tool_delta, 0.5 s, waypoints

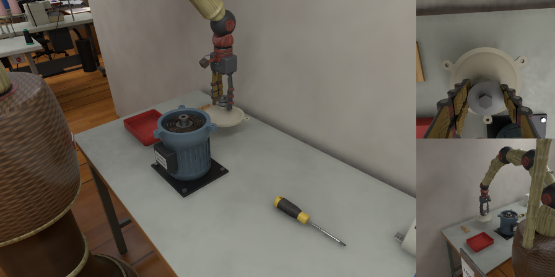R 35 486 977, -1 100 -1, 61 0 -79, 54. Base. Camera 623, -3 55 83, 100 5 0

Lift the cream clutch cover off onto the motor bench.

R500501570500501500526 B500500500
